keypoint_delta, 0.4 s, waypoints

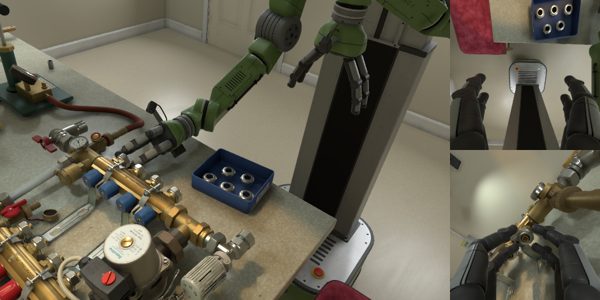R -162 510 631, -62 0 -78, -51 75 41, 23, tips 18 -19 147, 18 19 147, -18 19 147, -18 -19 147. L 246 352 702, 0 100 0, -78 0 63, 126, tips 18 74 147, 18 -74 147, -18 -74 147, -18 74 147. Camera 1338, 5 60 80, 100 -9 0

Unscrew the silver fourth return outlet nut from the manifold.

R495500493489488507509513492t500500500i500500500m500500500r500500500 L500500500500500500500500500
